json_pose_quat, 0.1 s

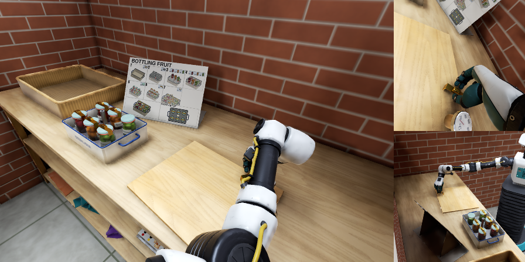R 460 -674 50, 0 0 -100, 99 16 0, 19, tips 15 30 125, 24 64 126, 6 64 126, -10 40 67, -21 39 59. Base. Camera 19 -432 525, 82 -9 -56, -8 -100 4
{"arm": {"position": [0.460, -0.674, 0.050], "rotation": [0.001, -0.650, -0.760, 0.000], "gripper": 0.019, "thumb": [0.015, 0.030, 0.125], "index": [0.024, 0.064, 0.126], "middle": [0.006, 0.064, 0.126], "ring": [-0.010, 0.040, 0.067], "little": [-0.021, 0.039, 0.059]}, "base": [0.000, 0.000, 0.000]}

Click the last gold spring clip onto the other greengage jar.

{"arm": {"position": [0.460, -0.675, 0.049], "rotation": [0.000, -0.650, -0.760, 0.000], "gripper": 0.018, "index": [0.024, 0.064, 0.125], "middle": [0.006, 0.063, 0.125], "little": [-0.022, 0.039, 0.059]}}
